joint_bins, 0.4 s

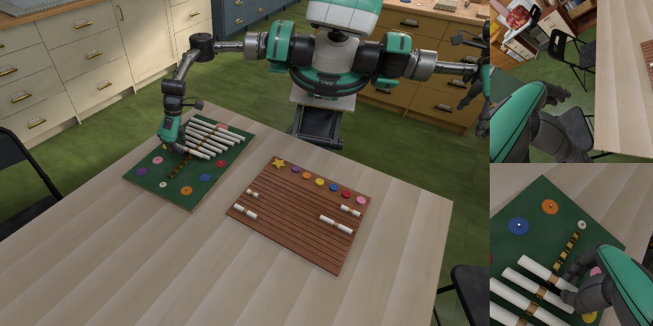R joints 68 84 -51 96 81 -75 24, 510 -467 61, -32 10 -94, 92 -20 -33, 10, tips 15 33 125, 23 59 125, 7 59 125, -10 43 56, -22 42 51. L joints 116 86 -58 119 86 -99 40, 454 366 318, 0 0 -100, -98 -18 0, 96, tips 15 12 123, 21 -106 124, 4 -106 125, -13 -107 122, -28 -104 102. Torso joints 128. Base. Camera 1214 -52 760, -69 -17 -70, -26 97 2

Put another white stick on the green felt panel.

127 128 128 127 128 129 127 0 128 128 128 128 128 128 128 128 128 128 128 128 128 128 128 128 128 128 128 128 128 128 255 128 128 128 128 128 128 128 128 128 128 128 128 128 128 128 128 128 128 128
